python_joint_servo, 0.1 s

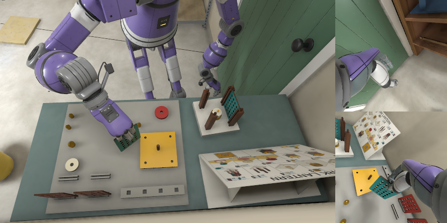R joints 28 59 12 127 65 -81 8, 434 -310 1011, 5 0 -100, 94 35 5, 0, tips 16 40 125, 24 54 125, 8 52 126, -10 43 56. L joints 31 35 -96 61 -17 -54 158, 169 302 472, -5 -6 -100, -64 -77 8, 40, tips 15 -19 124, 21 -74 125, 4 -74 125, -12 -75 122. Torso joints 451. Base. Camera 682 -299 1572, -41 22 -89, 43 90 2
right.servo_j([0.482, 1.024, 0.209, 2.218, 1.136, -1.417, 0.135])
right.gripper.move(0.000)
right.move_thumb(0.016, 0.040, 0.125)
right.move_index(0.024, 0.054, 0.125)
right.move_middle(0.008, 0.052, 0.126)
right.move_ring(-0.010, 0.043, 0.056)
left.servo_j([0.541, 0.602, -1.671, 1.067, -0.304, -0.949, 2.755])
left.gripper.move(0.040)
left.move_thumb(0.015, -0.019, 0.124)
left.move_index(0.021, -0.074, 0.125)
left.move_middle(0.004, -0.074, 0.125)
left.move_ring(-0.012, -0.075, 0.122)
torso.move(0.451)
base.move(0.000, 0.000, 0.000)

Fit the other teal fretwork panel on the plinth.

right.servo_j([0.679, 1.012, 0.017, 2.255, 1.192, -1.441, 0.127])
right.move_thumb(0.016, 0.060, 0.117)
right.move_index(0.022, 0.046, 0.122)
right.move_middle(0.005, 0.039, 0.118)
left.servo_j([0.542, 0.605, -1.671, 1.072, -0.304, -0.951, 2.755])
left.move_middle(0.004, -0.075, 0.125)
